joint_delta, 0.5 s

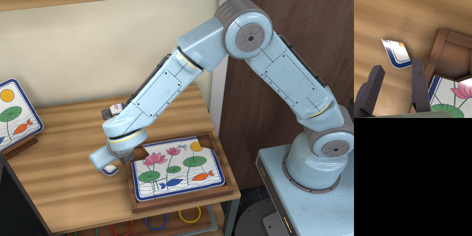R joints 15 36 18 100 -65 52 -96, 615 -96 912, 19 -39 -90, -88 -47 2, 41. Torso joints 469. Base. Camera 568 486 1648, -14 -67 -73, -98 21 -1

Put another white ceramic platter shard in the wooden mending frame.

R543529530503480421446500 B500500500
